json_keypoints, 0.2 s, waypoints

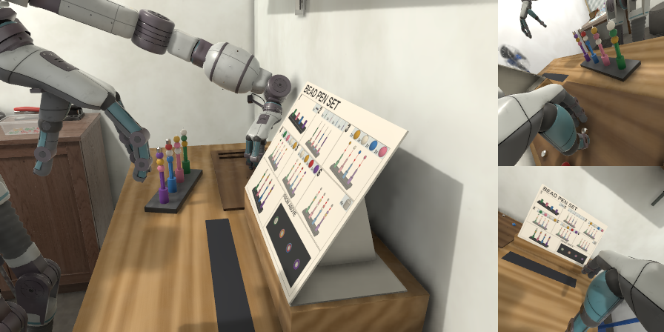R 488 -348 288, 0 0 -100, 100 0 0, 119, tips 21 -14 152, 30 130 154, 6 130 155. L 733 313 38, -1 0 -100, 39 92 0, 24, tips 21 -36 153, 34 -80 155, 9 -81 154. Base. Camera 720 -845 482, -1 93 -37, 100 1 -1
{"right": {"points": [488.8, -347.9, 408.0, 418.8, -348.3, 288.2, 557.8, -348.4, 287.8], "thumb": [21.3, -13.6, 151.9], "index": [29.9, 129.6, 153.6], "middle": [5.7, 130.3, 154.5]}, "left": {"points": [733.6, 313.1, 157.6, 741.2, 333.3, 37.5, 724.2, 292.8, 37.7], "thumb": [21.3, -36.0, 153.4], "index": [33.8, -80.1, 154.5], "middle": [9.2, -80.6, 154.4]}, "base": [0.0, 0.0, 0.000]}

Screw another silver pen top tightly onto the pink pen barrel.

{"right": {"points": [489.0, -348.2, 408.4, 419.2, -348.4, 288.6, 558.2, -348.6, 288.2], "thumb": [21.2, -13.5, 151.9], "index": [30.0, 129.5, 153.6]}, "left": {"points": [733.7, 313.0, 147.4, 742.5, 333.4, 27.5, 725.5, 292.9, 27.4], "thumb": [21.4, -35.9, 153.4], "index": [33.9, -80.3, 154.6], "middle": [9.3, -80.7, 154.5]}, "base": [0.1, 0.0, 0.000]}
